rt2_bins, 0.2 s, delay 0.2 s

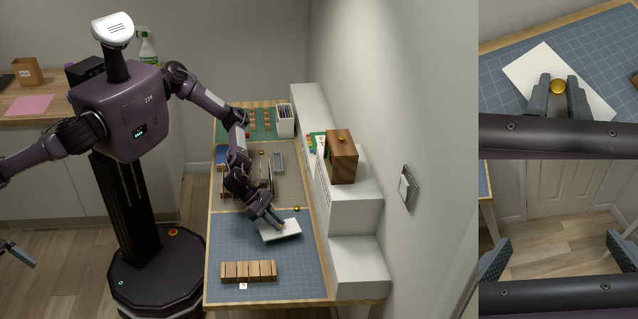R 289 -619 1079, 87 16 -46, 30 -92 25, 110. L 646 47 859, 77 6 -63, 7 -100 0, 19. Base. Camera 1110 -780 1879, -47 63 -61, 82 56 -5

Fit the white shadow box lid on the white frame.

0 128 128 128 128 128 128 0 123 137 163 128 128 131 255 128 128 128
